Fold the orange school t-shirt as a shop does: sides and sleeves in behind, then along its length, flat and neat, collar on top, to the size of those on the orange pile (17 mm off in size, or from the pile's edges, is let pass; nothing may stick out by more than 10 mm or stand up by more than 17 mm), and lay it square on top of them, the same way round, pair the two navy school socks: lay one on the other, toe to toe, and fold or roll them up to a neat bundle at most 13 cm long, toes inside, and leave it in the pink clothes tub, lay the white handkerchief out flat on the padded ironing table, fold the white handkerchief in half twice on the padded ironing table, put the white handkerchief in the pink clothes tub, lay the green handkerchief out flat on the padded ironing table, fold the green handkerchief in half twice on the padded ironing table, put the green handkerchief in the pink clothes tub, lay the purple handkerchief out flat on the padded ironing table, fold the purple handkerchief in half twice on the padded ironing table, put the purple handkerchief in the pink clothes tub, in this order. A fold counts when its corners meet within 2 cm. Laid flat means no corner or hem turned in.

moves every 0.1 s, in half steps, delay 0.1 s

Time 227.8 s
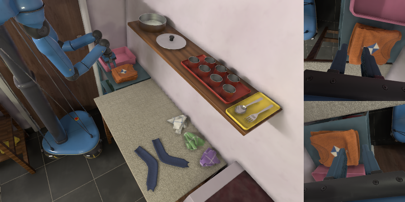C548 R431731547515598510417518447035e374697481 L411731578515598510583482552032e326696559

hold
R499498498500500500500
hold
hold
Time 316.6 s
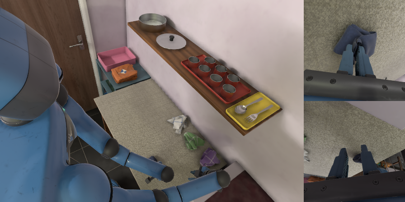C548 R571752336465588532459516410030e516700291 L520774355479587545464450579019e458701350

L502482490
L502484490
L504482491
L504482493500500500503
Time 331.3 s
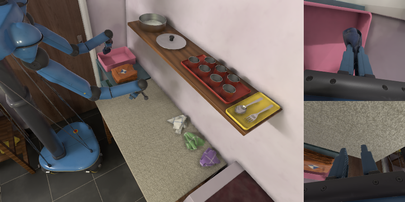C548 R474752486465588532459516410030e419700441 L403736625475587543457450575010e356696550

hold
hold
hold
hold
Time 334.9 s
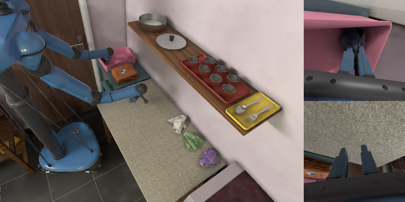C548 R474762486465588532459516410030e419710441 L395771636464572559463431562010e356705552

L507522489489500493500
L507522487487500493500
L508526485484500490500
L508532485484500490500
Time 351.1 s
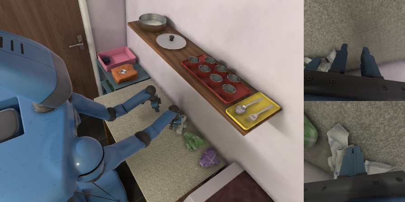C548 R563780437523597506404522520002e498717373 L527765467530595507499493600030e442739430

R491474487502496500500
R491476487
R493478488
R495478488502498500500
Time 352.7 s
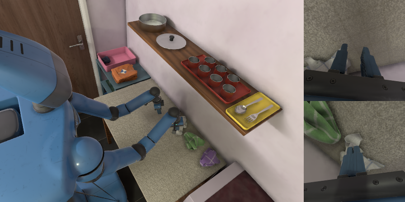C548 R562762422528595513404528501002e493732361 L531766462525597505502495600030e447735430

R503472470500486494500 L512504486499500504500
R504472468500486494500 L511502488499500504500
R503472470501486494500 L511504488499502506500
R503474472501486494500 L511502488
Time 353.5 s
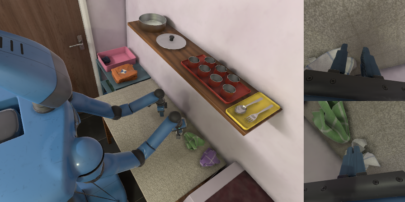C548 R564753412532593519407535486002e492737354 L536767458520598503504496600030e452731429

hold
hold
L505502495502508500500
L513506491505524503500
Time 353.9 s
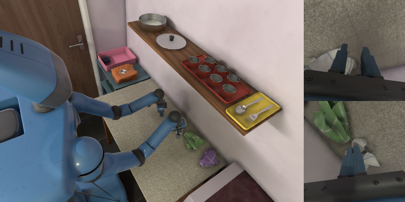C548 R563753412533593518408535485002e492737354 L535767458520598503505496600030e452731429

L516508487507532506500
L516510485507534504497
L516510485507534504500
L516508487507534504500
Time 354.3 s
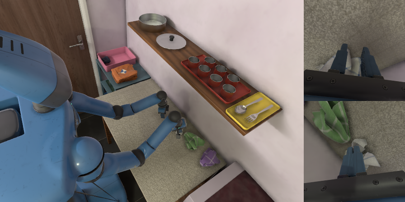C548 R564753412532593518408535485002e492737354 L539770455518598503529492595030e454729428

L516508487507534504500
L516510487507534506500
L517508488509536506500
L516508485509536504500
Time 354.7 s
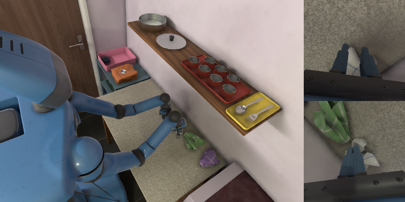C548 R563753412533593518408535485002e492737354 L543772453514599505554488584027e458725427

L516508485507534504500
L516510487507534504500
L517510488507534504500
L517508488507534504500
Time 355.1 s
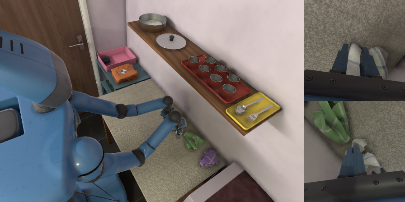C548 R563753412533593518408535485002e492737354 L547774450513599507575486565027e462721425

L513506491505524503500
hold
L500498500500502500500
L498498500
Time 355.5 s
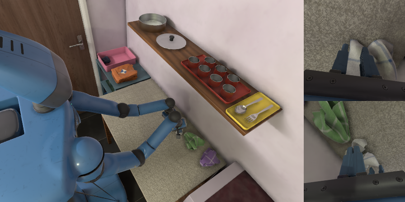C548 R564753412532593518408535485002e492737354 L549775448511599508583486554027e465718424

hold
L500510500
L500524498
L500526498
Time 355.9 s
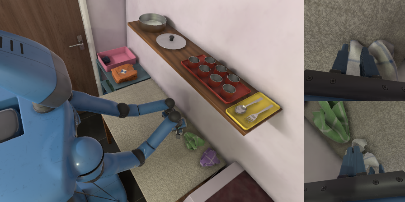C548 R563753412533593518408535485002e492737354 L549777448511599508583486553027e464718424

L500520500
L500514500
L500512500500500500493
L502508500500500498500
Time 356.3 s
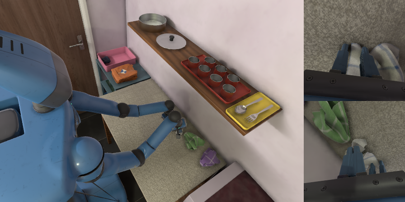C548 R563753412532593518408535485002e492737354 L549781448511599508583486553028e465718424

L503504503500500498488
L503500503502500499500
L503500503503500497488
L504500501
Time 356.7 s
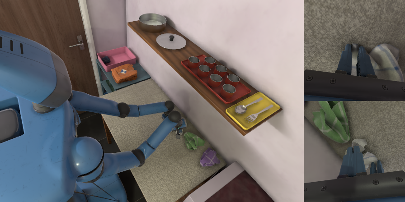C548 R563753412533593518408535485002e492737354 L550782448513599509583484553011e465717424

L503500503500500498497
L503500503500500498500
L503502503500500498495
L505502503503500497500
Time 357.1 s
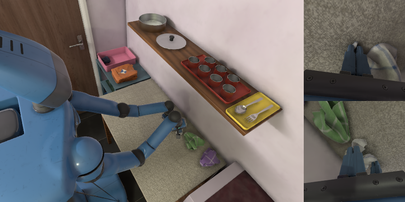C548 R563753412533593518408535485002e492737354 L550782449515598510583483553002e465718424

L505502503
L504502501
hold
hold
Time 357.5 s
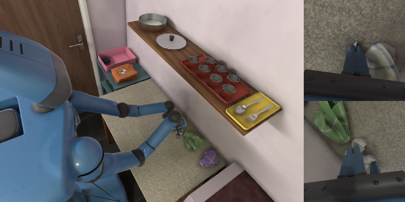C548 R563753412533593518408535485002e492737354 L551782449516598511583481553002e465717424

L500500500500500498500
L494486500501500496500
L485472500503500497500
L481466501503500497500
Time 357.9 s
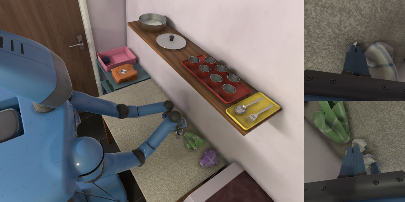C548 R564753412532593518408535485002e492737354 L550780450518598511582479553002e463720423

L480464499503500495500
L480464499503500495500
L484468500503500497500
L492482500
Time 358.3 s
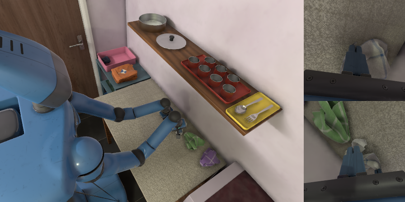C548 R563753412532593518408535485002e492737354 L546772449521597514582474552002e457728422

hold
L500498500
hold
L498498500500500498500
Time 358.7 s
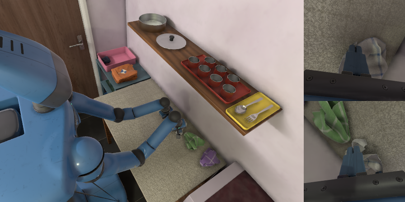C548 R564753412532593518408535485002e492737354 L546771450521597514581474552002e457728422

hold
R495496503500494498500 L490490506502500499500
R490492506499488496500 L480474514503500495500
R486490507497486495500 L473466516504500493500
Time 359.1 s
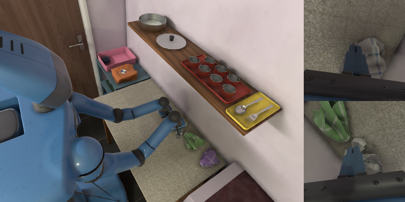C548 R563753413533592519408536482002e492737354 L544769450523596515581472552002e456730422

R486488507495484495500 L471464517504500493500
R486488507496484493500 L471464517503500495500
R486490507497486495500 L471464517505500495500
R486490507497486495500 L471464517506500493500
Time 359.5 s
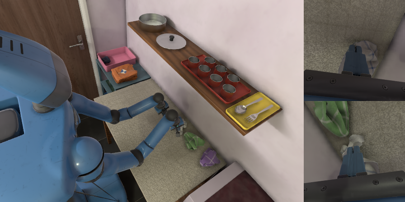C548 R560750414535591520413540471002e490738354 L538761454528594518579467551002e450735422

R488490507497484495500 L471464515504500493500
R486490507495484495500 L471464515504500493500
R486488507496484493500 L471464517505498495500
R486488507498484493500 L471464517505498495500
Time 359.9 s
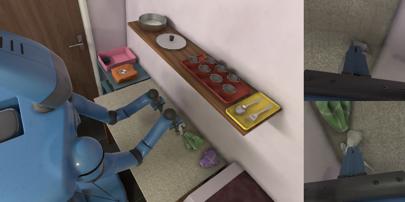C548 R557748416536591522419542460002e489739355 L531753458533592522577460549002e446738423

R486490507497486495500 L473464518504500493500
R491492504497490497500 L481476512
L493490504
L500498500
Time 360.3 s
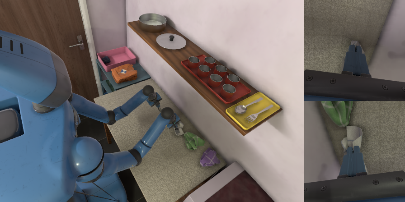C548 R554746417537590523424544452002e488739355 L526747461537590524576456549002e443740424

hold
R500500500 L500500500
hold
hold
R500494500e499496498 L500494500e499496498
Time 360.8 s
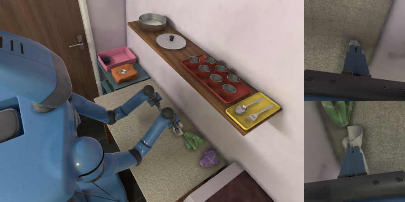C548 R555747417537590523424544452002e488739355 L526747461536590524576456549002e443740424

R500484500e499484498 L500484500e499486498
R500470500e499470498 L500470498e499472498
R498458500e500462500 L499458498e498462500
R498448500e501456502 L498448500e502456500
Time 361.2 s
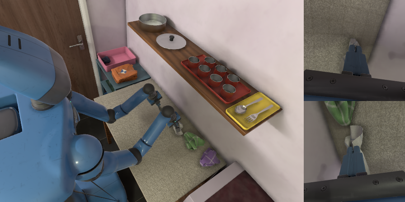C548 R555742417537590523424544452002e488735355 L526742461537590524576456549002e443736424

R500450500e501456502 L500450500e502456500
R500454500e502458500 L500454500e500458500
R500460500e500460500 L500460500e498462500
R500462500e499462498 L500462500e498462500
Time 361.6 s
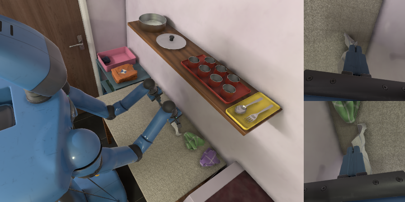C548 R555731417537590523424544452002e488726356 L526731461537590524576456549002e444726425

R500460500e499462498 L500460500e498462500
R498460500e500462498 L498458500e498462500
R498460500e500462500 L498460500e498462500
R500462500e499462498 L500462500e498462500
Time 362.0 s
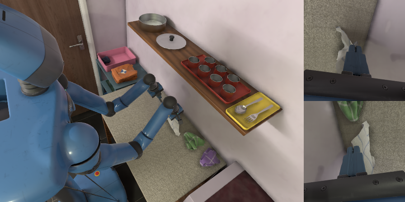C548 R555722417537590523424544452002e488717356 L526722461537590524576456549002e444717425

R500468500e497464495 L500468500e495464497
R500482500e495474495 L500482500e493474496
hold
hold
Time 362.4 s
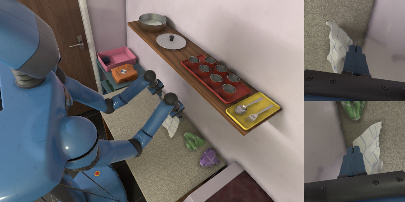C548 R555717417537590523424544452002e488709355 L526717461536590524576456549002e443710424

R500498500
hold
hold
hold
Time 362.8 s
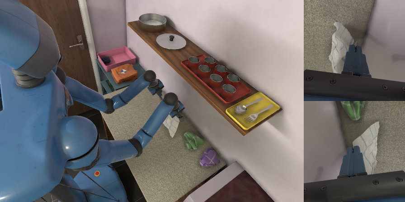C548 R555717417537590523424544452002e488709355 L526717461536590524576457549002e443710424

hold
hold
hold
hold
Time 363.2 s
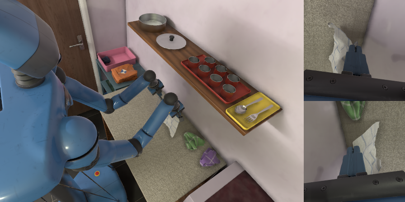C548 R555717417537590523424544452002e488709355 L526717461536590524576456549002e443710424

hold
hold
hold
hold
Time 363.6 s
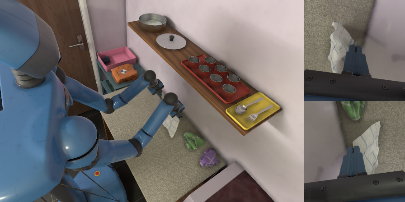C548 R555717417537590523424544452002e488709355 L526717461536590524576456549002e443710424

hold
hold
hold
hold
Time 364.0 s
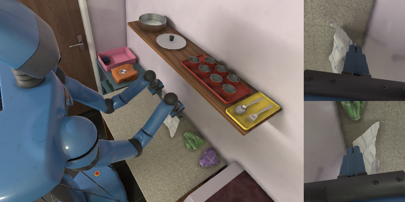C548 R555717417537590523424544452002e488709355 L526717461536590524576456549002e443710424

hold
R506510510502500499500 L505510512502500499500
R511522521 L511520523503500497500
R514526528501498496500 L514526526501500496500
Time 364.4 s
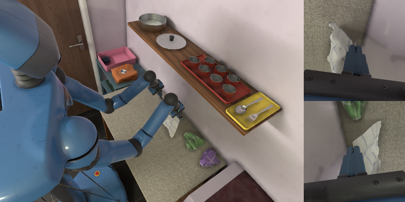C548 R556719419537590524424544452002e487709356 L527719463537589525575455548002e443710425

R514524528 L514526526501500496500
R514524526503500497500 L514524528503500497500
R509522521 L509522523503500497500
R491518502503500497500 L491516502501500496500
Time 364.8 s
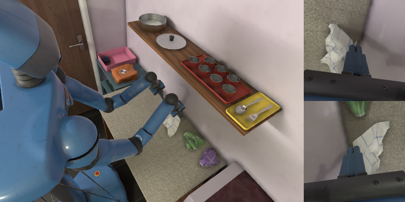C548 R559724425539589525425546452002e488708357 L530724469539588526574453548002e442710426

R471512484503500495500 L471512482503500497500
R461508476503500495500 L461508476503500495500
R459508473503500497500 L459508475
R463514476503500497500 L461514476503500497500
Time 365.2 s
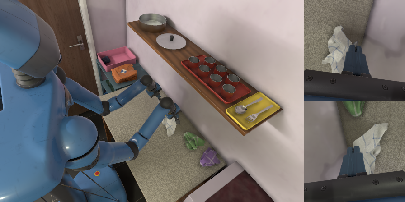C548 R553727421542587527427550453002e482713353 L524727466542586527573450547002e436715424

R466520479501500496500 L467520477503500497500
R466522479501500496500 L469524478503500497500
R467522477503500497500 L466522479503500497500
R465520477503500497500 L464520479503500497500
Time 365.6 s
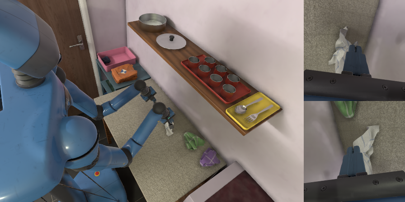C548 R545731416544585529428553454002e475719346 L516732461544585529571447546002e427720419

R464520479503500497500 L465520477501500496500
R468524480501500496500 L467524477501500496500
R470526480501500496500 L468528480
R469528482 L469528482502500499500
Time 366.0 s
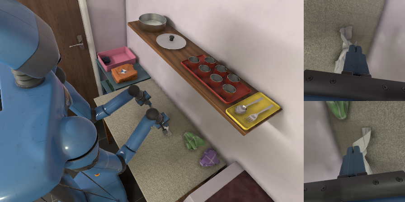C548 R537737411547583530430555455002e467724338 L509737456547583530570444545002e416725414

R470528480502500499500 L469528482503500497500
R470526480503500497500 L470528480
R468528480 L470526480501500496500
R468528480501500496500 L470526480503500497500
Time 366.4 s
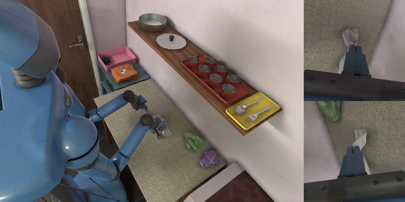C548 R530743407548582531431558456002e460727330 L502743451548582531569442544002e406728410

R471526482 L471524482
R484514490 L482516489500502498500
R495504497
L500500500500500500500
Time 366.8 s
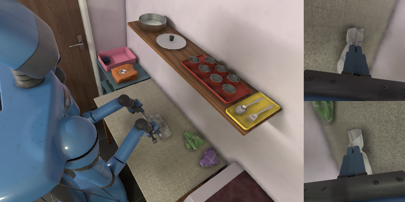C548 R526747404550581532432559456002e455728324 L497747448550580532568441543002e397729407

hold
hold
R500498500
hold
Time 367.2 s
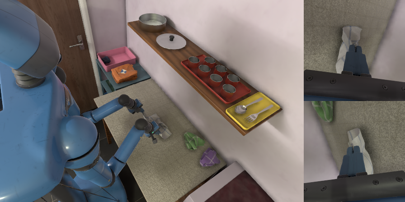C548 R526747404549581532432559456002e455728324 L497747448550581532568441543002e397729407

hold
hold
R489514493502500499500 L489514493500500498500
R477526484503500497500 L479526486503500497500
R474528481503498495500 L473530483503500495500
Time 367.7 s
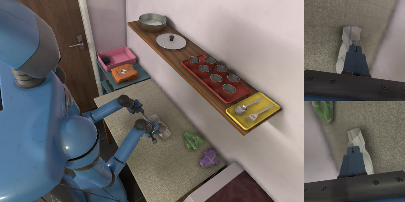C548 R525749404549581532432559457002e454728322 L496749448550580532568441543002e395729406

R473528483503498495500 L471528482
R473530485503500497500 L473530483503500497500
R473530485503500497500 L475532483503500497500
R475532483503500497500 L475532483503500497500
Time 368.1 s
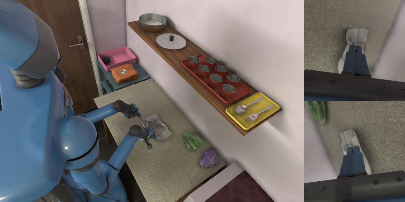C548 R519755400552578534434562458002e448729314 L490755444552578534566437542002e385729404

R475532483503500497500 L473530483501500494500
R473532483503500495500 L473530483503500495500
R473532483503500495500 L473532483503500495500
R475532483503500495500 L475532483503500495500
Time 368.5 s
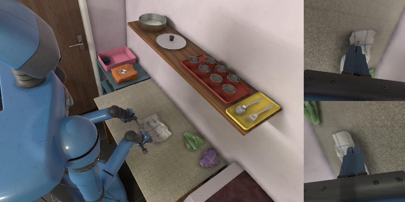C548 R513763396555576536436565459002e444728305 L485762440555576536564434541002e375728402

R475532483503500495500 L475532485503500495500
R475532485503500495500 L475534483503500495500
R475532485503500495500 L475534483503500495500
R477530486 L477530486
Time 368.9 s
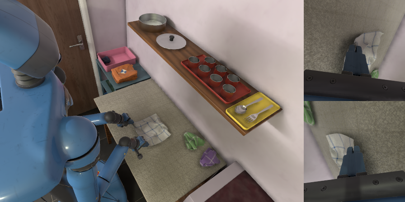C548 R507770392558573537439569461002e441727298 L479770437558572538561431539002e366726401

R481528487503500497500 L481526487501500496500
R483528487503500497500 L483526487503500497500
R483526487503498497500 L482526489503502497500
R489514493 L489516493
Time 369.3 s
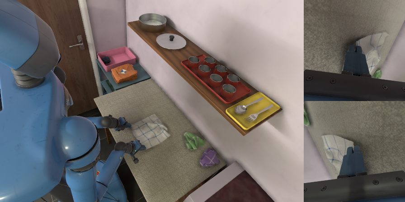C548 R503776389560570539441571462002e440726292 L475776434560570539559428538002e361724402

L497504497
hold
hold
hold
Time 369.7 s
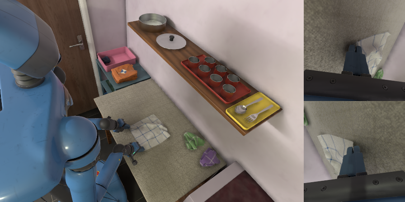C548 R501778388560569540442572463002e440726291 L473778433561569539559428537002e359723402

R498498500500502500510 L500498500500498500510
R498498500500502500514 L498498500500498500514
R499498498 L499498498
R497496497500500500516 L497496497500500500516
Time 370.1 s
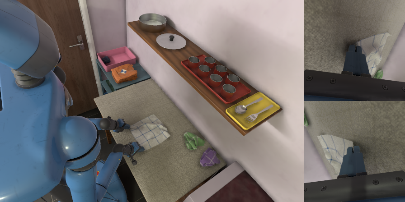C548 R501778388560569539441572463002e440726291 L473778433560569539558428537002e359723402

R493490496 L491490496
R489486493 L487486493
R486484490 L485484492
R484482490 L486482490
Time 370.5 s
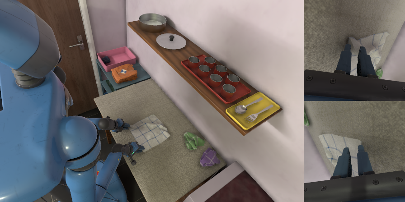C548 R500776387560569539441572463018e440725289 L471776432560569539558428538018e357723403

R486484490 L486482490
R490482491498500501504 L487484495500500502503
R507474498491500510500 L500474508493500511500
R524464504486500521500 L513464522486500521505
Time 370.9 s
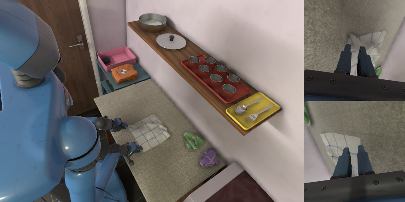C548 R497772385560570539441571462018e440724286 L468772430560570539559428537018e354721404

R533458506485500525500 L520460528483500525500
R533458506483500525506 L520460528483500525506
R532458506483500527500 L520458528483500527500
R532458504483500527500 L518458527483500527500
